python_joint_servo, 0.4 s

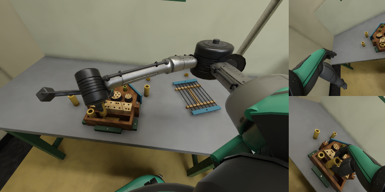R joints 87 34 -90 125 44 -97 103, 428 -33 139, 3 4 -100, 97 -24 1, 22, tips 15 30 124, 24 68 125, 6 66 124, -10 43 56, -22 42 51. L joints 107 85 -61 117 94 -91 24, 410 331 397, 0 0 -100, -99 16 0, 96, tips 15 12 123, 21 -106 124, 4 -106 125, -13 -107 122, -28 -104 102. Torso joints 272. Base. Head -28 43. Camera 114 -39 505, 58 -34 -74, -46 -88 4
right.servo_j([1.516, 0.591, -1.563, 2.178, 0.772, -1.697, 1.801])
right.gripper.move(0.022)
right.move_thumb(0.015, 0.030, 0.124)
right.move_index(0.024, 0.068, 0.125)
right.move_middle(0.006, 0.066, 0.124)
right.move_ring(-0.010, 0.043, 0.056)
right.move_little(-0.022, 0.042, 0.051)
left.servo_j([1.870, 1.477, -1.073, 2.040, 1.647, -1.591, 0.427])
left.gripper.move(0.096)
left.move_thumb(0.015, 0.012, 0.123)
left.move_index(0.021, -0.106, 0.124)
left.move_middle(0.004, -0.106, 0.125)
left.move_ring(-0.013, -0.107, 0.122)
left.move_little(-0.028, -0.104, 0.102)
torso.move(0.272)
base.move(0.000, 0.000, 0.000)
head.move(-0.486, 0.750)

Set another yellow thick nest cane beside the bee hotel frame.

right.servo_j([1.600, 0.487, -1.486, 2.076, 0.885, -1.750, 1.759])
right.gripper.move(0.007)
right.move_thumb(0.016, 0.041, 0.121)
right.move_index(0.023, 0.060, 0.123)
right.move_middle(0.006, 0.062, 0.123)
right.move_little(-0.021, 0.041, 0.051)
left.servo_j([1.870, 1.477, -1.073, 2.037, 1.648, -1.590, 0.424])
